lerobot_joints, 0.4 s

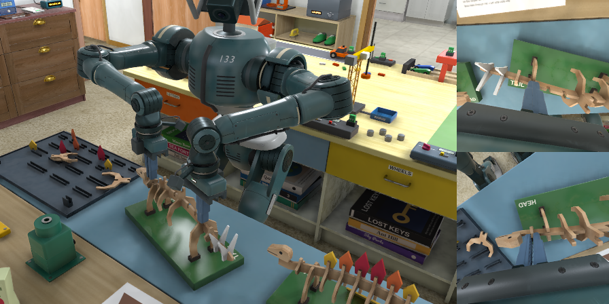R joints 96 7 -96 87 -84 85 -84, 432 42 125, 0 0 -100, 29 96 0, 4. L joints 110 48 -116 90 -76 79 21, 505 278 136, 0 -1 -100, -29 -96 0, 0. Torso joints 309. Base. Camera 1121 774 745, -72 -50 -49, -58 81 3
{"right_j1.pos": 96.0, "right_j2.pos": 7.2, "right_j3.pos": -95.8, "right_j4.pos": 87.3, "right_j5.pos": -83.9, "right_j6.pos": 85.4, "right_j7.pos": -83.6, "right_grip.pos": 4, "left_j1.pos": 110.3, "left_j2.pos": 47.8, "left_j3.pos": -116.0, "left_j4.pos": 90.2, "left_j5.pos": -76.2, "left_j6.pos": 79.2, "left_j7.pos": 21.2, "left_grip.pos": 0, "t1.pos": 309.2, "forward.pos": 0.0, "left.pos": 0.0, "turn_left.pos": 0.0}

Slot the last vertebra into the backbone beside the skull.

{"right_j1.pos": 94.6, "right_j2.pos": 7.0, "right_j3.pos": -96.7, "right_j4.pos": 86.9, "right_j5.pos": -84.8, "right_j6.pos": 84.3, "right_j7.pos": -83.8, "right_grip.pos": 0, "left_j1.pos": 109.7, "left_j2.pos": 47.6, "left_j3.pos": -116.2, "left_j4.pos": 89.9, "left_j5.pos": -76.3, "left_j6.pos": 78.8, "left_j7.pos": 21.0, "left_grip.pos": 0, "t1.pos": 308.5, "forward.pos": 0.0, "left.pos": 0.0, "turn_left.pos": 0.0}
